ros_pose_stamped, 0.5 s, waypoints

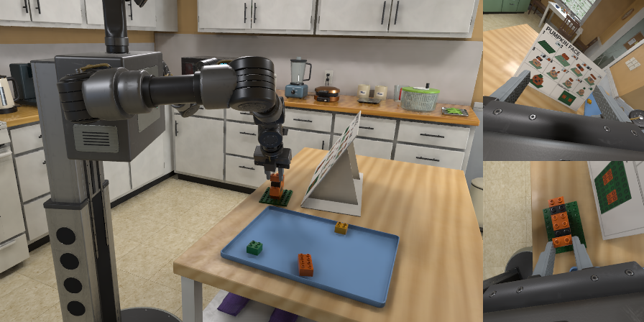R 520 74 99, 12 50 -86, 97 -22 0, 31. L 484 394 319, 92 -28 -28, -15 -90 40, 110. Camera 478 -1080 537, -6 95 -32, 100 7 2
right_pose: {position: {x: 0.5200, y: 0.0741, z: 0.0990}, orientation: {x: -0.753, y: -0.601, z: -0.212, w: 0.166}}
right_gripper: {position: 0.0306}
left_pose: {position: {x: 0.4844, y: 0.3943, z: 0.3185}, orientation: {x: 0.797, y: 0.056, z: 0.563, w: 0.212}}
left_gripper: {position: 0.1100}

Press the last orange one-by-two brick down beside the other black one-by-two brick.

right_pose: {position: {x: 0.5192, y: 0.0749, z: 0.0813}, orientation: {x: -0.753, y: -0.601, z: -0.212, w: 0.166}}
right_gripper: {position: 0.0000}
left_pose: {position: {x: 0.4845, y: 0.3940, z: 0.3185}, orientation: {x: 0.797, y: 0.056, z: 0.563, w: 0.212}}
